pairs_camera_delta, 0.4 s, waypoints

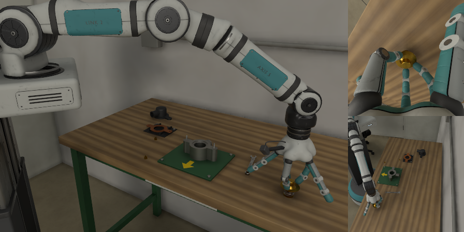R 344 192 843, 2 93 37, 65 -29 70, 36, tips 0 -26 147, 112 -36 130, 15 21 147, -15 21 146, -112 -36 130. Base. Camera 546, -1 -93 -37

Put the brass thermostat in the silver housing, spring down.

position x=+0 y=+0 z=+0 grip=-12 thumb thumb_x=+0 thumb_y=+8 thumb_z=+0 index index_x=+2 index_y=-1 index_z=-2 middle middle_x=-4 middle_y=-6 middle_z=+0 ring ring_x=+3 ring_y=-4 ring_z=+0 little little_x=-2 little_y=-1 little_z=-2 | base forward=+0 left=+0 turn_left=+0.0
